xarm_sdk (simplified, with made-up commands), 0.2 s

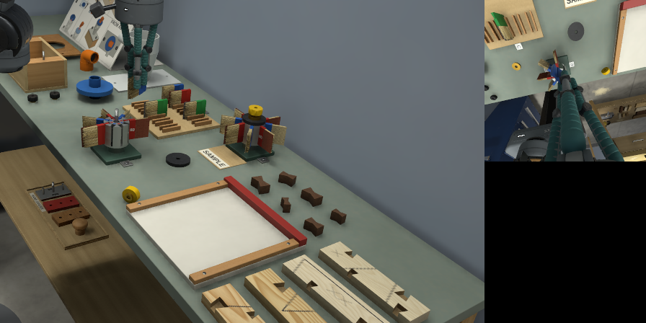R 454 -172 188, 1 -1 -100, 51 -86 1, 14. Base. Camera -134 -1292 685, 56 68 -47, 81 -58 12
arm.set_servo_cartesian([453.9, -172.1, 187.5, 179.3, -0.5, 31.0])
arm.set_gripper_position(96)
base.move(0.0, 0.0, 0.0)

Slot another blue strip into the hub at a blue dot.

arm.set_servo_cartesian([396.4, -188.3, 168.1, 179.9, 0.1, 39.5])
arm.set_gripper_position(58)
